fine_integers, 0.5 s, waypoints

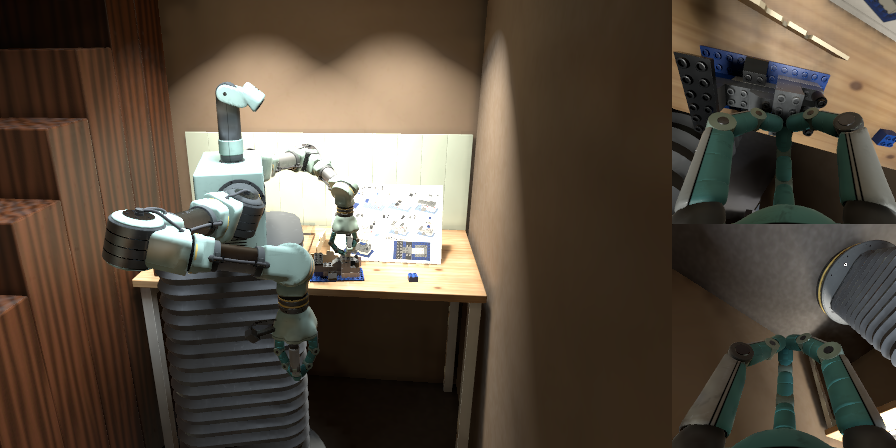R 149 -518 170, 1 -1 -100, 14 99 0, 0, tips 0 -6 146, 7 6 146, -6 6 147. L 374 252 82, 0 -2 -100, 81 59 -1, 5, tips 0 12 133, 9 -5 133, -8 -5 133. Base. Camera 107 -1402 810, 13 93 -34, 99 -14 -1
14914,-51804,16971,2151,31273,-80,0,0,-573,14641,705,576,14616,-616,573,14680,37396,25218,8242,14181,27918,-206,515,0,1185,13266,912,-509,13267,-806,-491,13286,0,0,0

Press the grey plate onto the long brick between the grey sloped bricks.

14850,-51842,16966,2152,31277,-81,0,0,-250,14472,235,405,14414,-192,250,14450,37276,25345,5876,14220,27995,-47,0,0,127,12799,-347,202,12511,414,255,12518,-6,0,3
